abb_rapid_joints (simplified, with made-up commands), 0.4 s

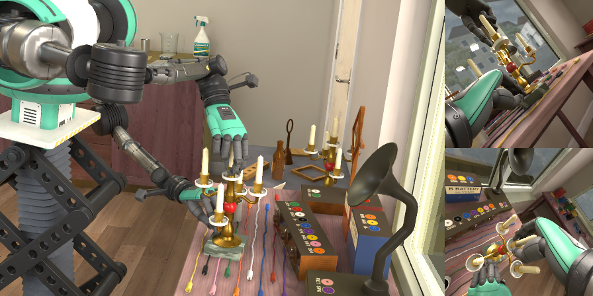R joints 95 32 -97 110 57 -107 129, 478 -110 273, 1 0 -100, 61 -79 0, 13, tips 14 33 124, 24 60 125, 7 61 125, -10 42 56, -22 42 51. L joints 2 13 -42 93 53 10 -46, 449 -76 101, 63 -43 -64, -53 36 -77, 0, tips 15 -48 122, 24 -51 126, 5 -50 125, -10 -43 56, -22 -42 51. Torso joints 244. Base. Camera 658 -1238 703, -17 93 -32, 98 20 6
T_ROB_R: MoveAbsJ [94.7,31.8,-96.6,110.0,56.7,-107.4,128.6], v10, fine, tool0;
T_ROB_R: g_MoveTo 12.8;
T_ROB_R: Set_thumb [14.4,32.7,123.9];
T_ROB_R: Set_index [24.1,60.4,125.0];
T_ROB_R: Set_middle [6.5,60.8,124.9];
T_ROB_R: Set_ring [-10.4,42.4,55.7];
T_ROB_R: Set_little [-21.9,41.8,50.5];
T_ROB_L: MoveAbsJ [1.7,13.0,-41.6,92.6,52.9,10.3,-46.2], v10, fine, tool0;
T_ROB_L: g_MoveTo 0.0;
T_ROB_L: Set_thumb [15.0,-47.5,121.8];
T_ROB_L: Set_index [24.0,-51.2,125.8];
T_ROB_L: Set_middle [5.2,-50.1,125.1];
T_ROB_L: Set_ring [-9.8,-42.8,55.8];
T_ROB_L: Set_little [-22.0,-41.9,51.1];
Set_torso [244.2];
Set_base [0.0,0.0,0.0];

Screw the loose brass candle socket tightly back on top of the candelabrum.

T_ROB_R: MoveAbsJ [95.6,31.2,-98.1,109.5,57.1,-106.7,128.5], v20, fine, tool0;
T_ROB_R: g_MoveTo 0.0;
T_ROB_R: Set_thumb [14.5,33.6,123.9];
T_ROB_R: Set_index [24.1,60.3,126.0];
T_ROB_R: Set_middle [6.5,60.7,125.9];
T_ROB_R: Set_ring [-10.1,42.3,55.9];
T_ROB_R: Set_little [-21.5,41.8,50.4];
T_ROB_L: MoveAbsJ [2.1,13.1,-42.1,91.9,52.9,10.8,-45.8], v10, fine, tool0;
T_ROB_L: Set_thumb [16.5,-53.5,119.5];
T_ROB_L: Set_index [21.8,-43.8,122.7];
T_ROB_L: Set_middle [5.1,-43.7,121.4];
T_ROB_L: Set_ring [-9.9,-42.9,55.4];
T_ROB_L: Set_little [-21.5,-41.9,51.4];
Set_torso [246.0];
Set_base [0.1,-0.1,0.0];
